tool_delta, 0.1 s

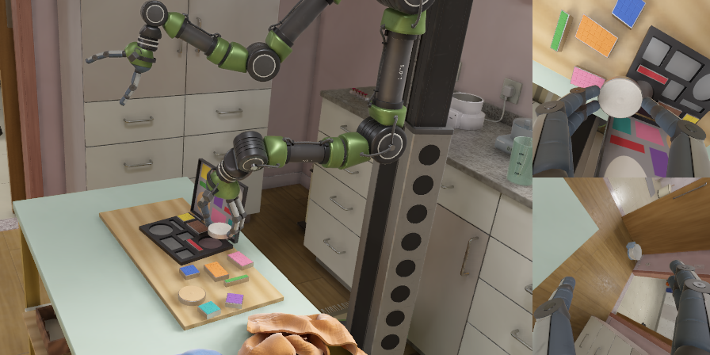R -413 530 1766, -76 64 -14, -65 -75 11, 126, tips 0 -75 146, 12 74 147, -12 74 147. L -49 777 1399, 0 100 0, -86 0 52, 56, tips 0 36 145, 12 -37 147, -12 -37 146. Camera 871, 4 41 91, 100 -9 0

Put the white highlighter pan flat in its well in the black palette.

R500500500i500500500m500500500 L482538518500499505485t500491499i500508499m500508499
